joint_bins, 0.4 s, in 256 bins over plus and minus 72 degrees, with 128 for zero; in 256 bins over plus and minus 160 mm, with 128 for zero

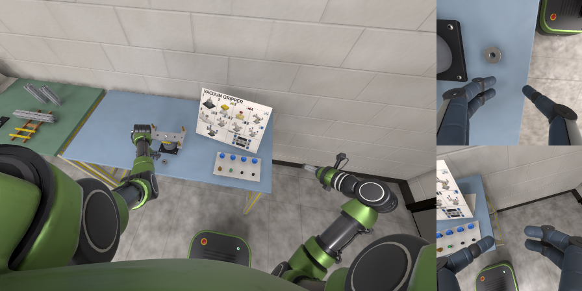R joints 35 -12 137 52 -102 75, 443 -329 332, 59 -13 -80, -20 -98 1, 44, tips 0 -31 129, 12 30 131, -12 30 131. L joints 28 22 56 -19 -110 -32, 468 466 53, 5 1 -100, -100 4 -5, 44, tips 0 31 145, 12 -30 147, -12 -30 147. Torso joints 828. Base. Camera 101 13 969, 51 9 -85, 18 -98 0

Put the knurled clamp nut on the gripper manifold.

128 128 128 128 128 128 88 128 128 128 128 128 128 128 128 128 118 120 144 112 141 86 89 128 128 128 128 128 128 128 128 128 128 128 128 128
